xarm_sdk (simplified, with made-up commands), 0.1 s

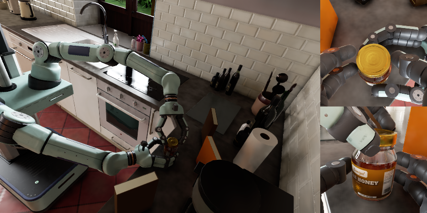R 930 159 858, 62 79 -5, 79 -62 0, 58, tips 0 -41 177, 15 40 178, -15 40 178. L 928 167 913, 46 -56 -69, -77 -64 0, 51, tips 0 37 177, 15 -36 178, -15 -36 178. Camera 1058 -383 1508, -30 74 -60, 87 47 15
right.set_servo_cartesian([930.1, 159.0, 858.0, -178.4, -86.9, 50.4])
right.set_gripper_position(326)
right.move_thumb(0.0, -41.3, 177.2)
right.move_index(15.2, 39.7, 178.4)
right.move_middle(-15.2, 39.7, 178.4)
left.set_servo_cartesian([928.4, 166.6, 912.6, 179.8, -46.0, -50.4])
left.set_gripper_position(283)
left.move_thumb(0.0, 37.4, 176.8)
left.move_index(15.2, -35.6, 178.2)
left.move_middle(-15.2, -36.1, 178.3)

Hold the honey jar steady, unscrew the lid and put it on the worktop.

right.set_servo_cartesian([930.1, 158.8, 858.0, -178.8, -86.9, 50.8])
right.set_gripper_position(230)
right.move_thumb(0.0, -17.1, 169.6)
right.move_index(15.2, 22.2, 173.8)
right.move_middle(-15.2, 22.2, 173.8)
left.set_servo_cartesian([928.6, 166.3, 912.9, 179.7, -46.0, -48.1])
left.set_gripper_position(167)
left.move_thumb(0.0, 13.9, 169.2)
left.move_index(15.2, -18.6, 173.5)
left.move_middle(-15.2, -19.1, 173.6)
